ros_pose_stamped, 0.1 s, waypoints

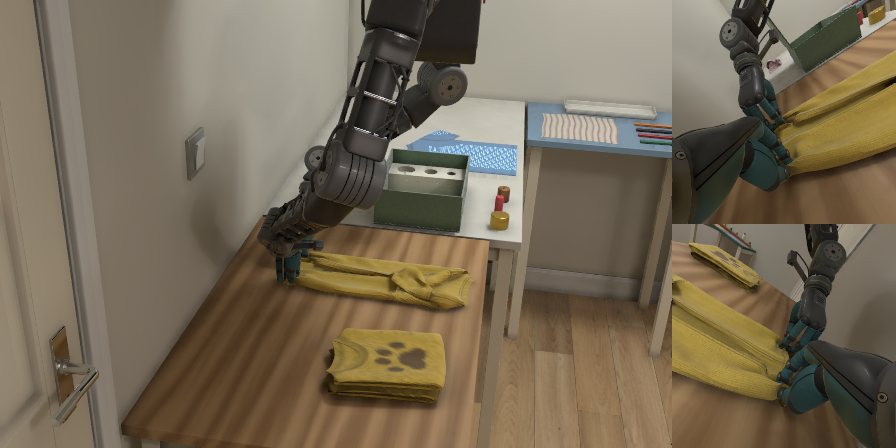R 274 -68 17, 3 10 -99, 25 96 10, 0, tips 17 50 120, 25 57 126, 4 56 125, -13 51 122. L 277 59 17, 1 -10 -100, -13 99 -10, 0, tips 14 -47 121, 23 -56 125, 3 -56 125, -12 -51 122. Base. Camera -72 1683 965, 14 -89 -44, -99 -16 2
right_pose: {position: {x: 0.2739, y: -0.0676, z: 0.0170}, orientation: {x: 0.126, y: 0.991, z: 0.050, w: 0.009}}
right_gripper: {position: 0.0000}
right_thumb: {thumb_x: 0.0169, thumb_y: 0.0495, thumb_z: 0.1201}
right_index: {index_x: 0.0253, index_y: 0.0574, index_z: 0.1257}
right_middle: {middle_x: 0.0036, middle_y: 0.0557, middle_z: 0.1248}
right_ring: {ring_x: -0.0129, ring_y: 0.0505, ring_z: 0.1218}
left_pose: {position: {x: 0.2768, y: 0.0586, z: 0.0169}, orientation: {x: -0.065, y: 0.997, z: -0.048, w: 0.001}}
left_gripper: {position: 0.0000}
left_thumb: {thumb_x: 0.0141, thumb_y: -0.0467, thumb_z: 0.1211}
left_index: {index_x: 0.0231, index_y: -0.0563, index_z: 0.1255}
left_middle: {middle_x: 0.0035, middle_y: -0.0561, middle_z: 0.1248}
left_ring: {ring_x: -0.0124, ring_y: -0.0506, ring_z: 0.1217}
base: {forward: 0.0000, left: 0.0000, turn_left: 0.000}

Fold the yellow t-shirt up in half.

right_pose: {position: {x: 0.2655, y: -0.0685, z: 0.0455}, orientation: {x: 0.126, y: 0.991, z: 0.042, w: 0.007}}
right_gripper: {position: 0.0002}
right_thumb: {thumb_x: 0.0197, thumb_y: 0.0744, thumb_z: 0.1050}
right_index: {index_x: 0.0194, index_y: 0.0363, index_z: 0.1156}
right_middle: {middle_x: 0.0044, middle_y: 0.0459, middle_z: 0.1196}
right_ring: {ring_x: -0.0129, ring_y: 0.0504, ring_z: 0.1218}
left_pose: {position: {x: 0.2689, y: 0.0611, z: 0.0455}, orientation: {x: -0.062, y: 0.996, z: -0.050, w: 0.039}}
left_thumb: {thumb_x: 0.0202, thumb_y: -0.0737, thumb_z: 0.1053}
left_index: {index_x: 0.0193, index_y: -0.0344, index_z: 0.1149}
left_middle: {middle_x: 0.0046, middle_y: -0.0448, middle_z: 0.1194}
left_ring: {ring_x: -0.0124, ring_y: -0.0496, ring_z: 0.1217}
base: {forward: 0.0000, left: 0.0000, turn_left: -0.001}
